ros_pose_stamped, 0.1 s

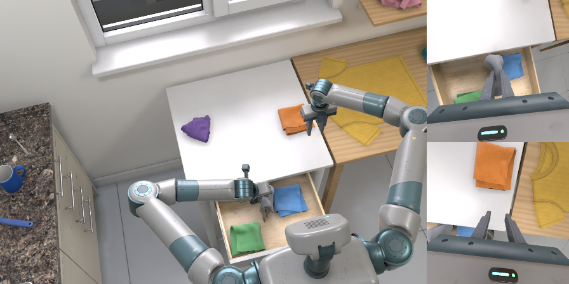R 677 -250 891, 0 0 -100, 0 -100 0, 42. L 488 20 820, 26 -37 -89, -10 -93 35, 15. Base. Camera -280 254 2536, 52 -5 -85, -22 -97 -8
right_pose: {position: {x: 0.6773, y: -0.2496, z: 0.8910}, orientation: {x: 1.000, y: -0.001, z: -0.001, w: 0.001}}
right_gripper: {position: 0.0415}
left_pose: {position: {x: 0.4881, y: 0.0198, z: 0.8201}, orientation: {x: 0.973, y: -0.027, z: 0.137, w: 0.185}}
left_gripper: {position: 0.0147}
base: {forward: 0.0000, left: 0.0000, turn_left: 0.000}

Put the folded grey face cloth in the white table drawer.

right_pose: {position: {x: 0.6773, y: -0.2499, z: 0.8914}, orientation: {x: 1.000, y: -0.001, z: -0.001, w: 0.001}}
left_pose: {position: {x: 0.4892, y: 0.0336, z: 0.8002}, orientation: {x: 0.970, y: -0.029, z: 0.136, w: 0.198}}
left_gripper: {position: 0.0099}
base: {forward: 0.0001, left: 0.0000, turn_left: 0.000}
